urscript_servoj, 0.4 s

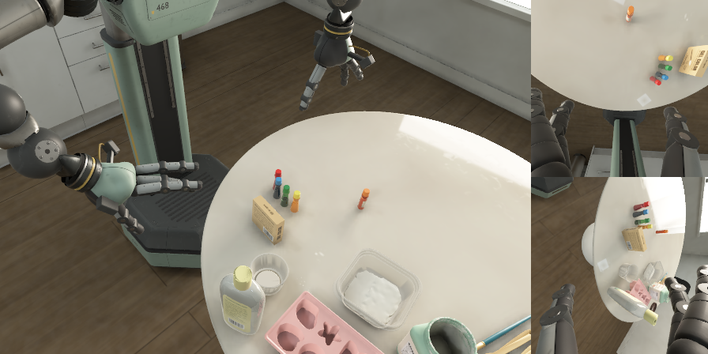R joints 55 78 -46 99 -67 22 54, 549 -363 200, 33 58 -74, 38 64 67, 126, tips 0 -76 145, 23 102 129, 0 74 147, -23 102 129. L joints 125 19 -118 94 -73 31 -109, 550 103 254, 0 0 -100, 0 -100 0, 126, tips 0 76 145, 23 -102 129, 0 -74 147, -23 -102 129. Torso joints 666. Camera 992 -564 793, -46 50 -73, 69 72 5
servoj([0.9536, 1.3688, -0.8047, 1.7348, -1.1768, 0.3833, 0.9392]) # right
rq_move(0) # right
set_thumb([0.000, -0.076, 0.145]) # right
set_index([0.023, 0.102, 0.129]) # right
set_middle([0.000, 0.074, 0.147]) # right
set_ring([-0.023, 0.102, 0.129]) # right
servoj([2.1740, 0.3342, -2.0557, 1.6388, -1.2676, 0.5445, -1.8939]) # left
rq_move(0) # left
set_thumb([0.000, 0.076, 0.145]) # left
set_index([0.023, -0.102, 0.129]) # left
set_middle([0.000, -0.074, 0.147]) # left
set_ring([-0.023, -0.102, 0.129]) # left
set_torso([0.666])

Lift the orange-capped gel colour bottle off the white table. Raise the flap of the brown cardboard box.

servoj([1.2277, 1.1682, -1.0711, 1.7549, -1.1774, 0.2709, 1.0223]) # right
set_thumb([0.000, -0.075, 0.145]) # right
servoj([2.1728, 0.3349, -2.0552, 1.6408, -1.2665, 0.5429, -1.8922]) # left
set_torso([0.667])
